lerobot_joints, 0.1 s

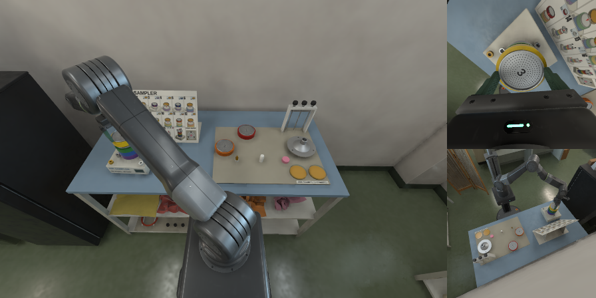R joints -53 62 48 0 70 -2, 522 505 965, 0 0 -100, 81 -58 0, 96. Torso joints 533. Base. Head 1 49. Camera -90 5 1571, 65 1 -76, 2 -100 0
{"j1.pos": -52.9, "j2.pos": 62.1, "j3.pos": 47.6, "j4.pos": 0.0, "j5.pos": 70.2, "j6.pos": -1.6, "grip.pos": 87, "t1.pos": 533.0, "forward.pos": 0.0, "left.pos": 0.0, "turn_left.pos": 0.0, "pan.pos": 1.0, "tilt.pos": 49.2}

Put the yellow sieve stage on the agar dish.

{"j1.pos": -53.0, "j2.pos": 62.1, "j3.pos": 48.1, "j4.pos": 0.0, "j5.pos": 69.7, "j6.pos": -1.5, "grip.pos": 80, "t1.pos": 533.1, "forward.pos": 0.0, "left.pos": 0.0, "turn_left.pos": 0.0, "pan.pos": 0.9, "tilt.pos": 49.2}
